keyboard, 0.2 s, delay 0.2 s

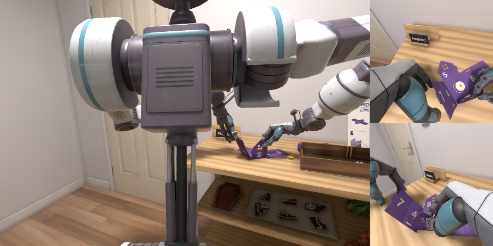R 391 395 1043, -67 74 -9, -12 1 99, 0, tips 23 52 151, 30 68 153, 6 72 154. L 235 356 1069, 39 85 -36, 7 -42 -91, 56, tips 21 -20 153, 30 -96 154, 6 -96 155. Base. Camera 473, -1 24 97, 100 4 0

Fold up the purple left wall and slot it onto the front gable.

L> d9 f7 s2 l1 x1
